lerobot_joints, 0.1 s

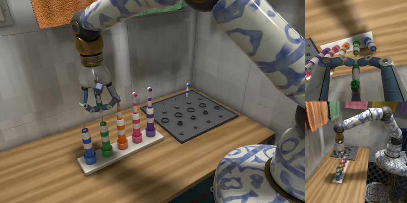R joints -42 41 -20 75 13 66 -23, 537 276 198, 0 -1 -100, 71 71 -1, 8, tips 0 -12 132, 10 6 132, -11 6 132. Torso joints 579. Base. Camera -53 477 567, 72 -48 -50, -56 -83 -2
{"j1.pos": -42.4, "j2.pos": 41.2, "j3.pos": -19.8, "j4.pos": 75.4, "j5.pos": 13.3, "j6.pos": 66.0, "j7.pos": -23.2, "grip.pos": 6, "thumb_x.pos": 0.0, "thumb_y.pos": -12.5, "thumb_z.pos": 131.6, "index_x.pos": 10.4, "index_y.pos": 5.8, "index_z.pos": 131.7, "middle_x.pos": -10.5, "middle_y.pos": 5.5, "middle_z.pos": 131.8, "t1.pos": 578.6, "forward.pos": 0.0, "left.pos": 0.0, "turn_left.pos": 0.0}

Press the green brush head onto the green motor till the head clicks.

{"j1.pos": -42.2, "j2.pos": 41.7, "j3.pos": -19.5, "j4.pos": 76.4, "j5.pos": 13.5, "j6.pos": 64.4, "j7.pos": -23.5, "grip.pos": 0, "thumb_x.pos": 0.0, "thumb_y.pos": -5.5, "thumb_z.pos": 127.6, "index_x.pos": 1.4, "index_y.pos": -0.2, "index_z.pos": 125.7, "middle_x.pos": -1.5, "middle_y.pos": 0.5, "middle_z.pos": 125.8, "t1.pos": 578.6, "forward.pos": -0.1, "left.pos": 0.0, "turn_left.pos": 0.0}
